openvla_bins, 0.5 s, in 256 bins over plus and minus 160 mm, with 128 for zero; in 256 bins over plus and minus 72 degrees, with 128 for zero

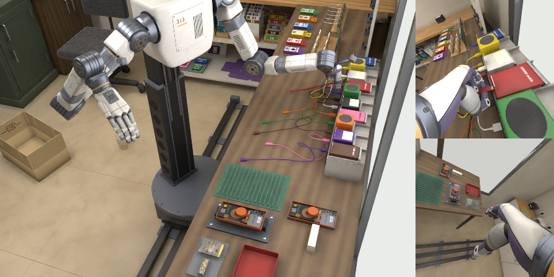R -263 -35 1370, 7 75 66, 67 46 -58, 96, tips 15 -12 123, 21 106 124, 4 106 125, -13 107 122, -28 104 102. L 592 -235 1928, 36 77 53, -27 63 -73, 1, tips 16 -35 106, 18 -58 109, 6 -45 63, -10 -43 56, -22 -41 51. Base. Camera 1237, -6 -75 -66

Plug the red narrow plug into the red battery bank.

128 128 128 128 128 128 255 128 128 128 128 128 128 128 128 128 128 128 128 128 128 128 133 130 126 124 126 128 1 128 128 128 128 128 128 128 128 128 128 128 128 128 128 128 128 128 128
